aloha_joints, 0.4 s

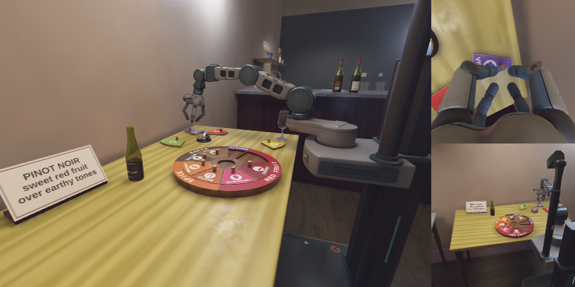R joints 30 -19 60 38 4 65 52, 800 -212 91, 29 -8 -95, 37 -91 19, 34, tips 0 -27 157, 26 0 158, 0 26 158, -27 0 157. Torso joints 578. Base. Camera 273 949 342, 30 -90 -31, -95 -31 0
[0.521, -0.326, 1.040, 0.658, 0.063, 1.142, 0.901, 0.21, 0.000, -0.027, 0.157, 0.026, 0.000, 0.158, 0.000, 0.026, 0.158, -0.027, 0.000, 0.157, 0.578, 0.000, 0.000, 0.000]

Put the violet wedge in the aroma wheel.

[0.437, -0.218, 1.169, 0.510, 0.050, 1.139, 0.784, 0.22, 0.000, -0.028, 0.157, 0.027, 0.000, 0.158, 0.000, 0.026, 0.158, -0.027, 0.000, 0.157, 0.578, 0.000, 0.000, 0.000]
